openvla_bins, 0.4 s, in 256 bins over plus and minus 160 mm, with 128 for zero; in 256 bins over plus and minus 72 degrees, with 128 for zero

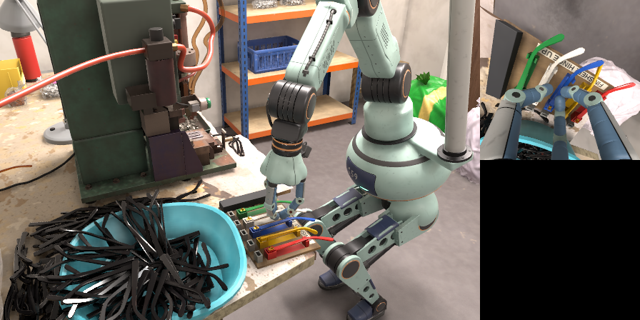R 83 112 906, -6 88 47, 40 46 -80, 12, tips 0 -21 147, 9 5 147, -9 5 146. Base. Camera 593, -3 -87 -49

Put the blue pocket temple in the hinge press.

132 135 123 126 127 130 21 128 128 128 128 128 128 128 128 128 128 128 128
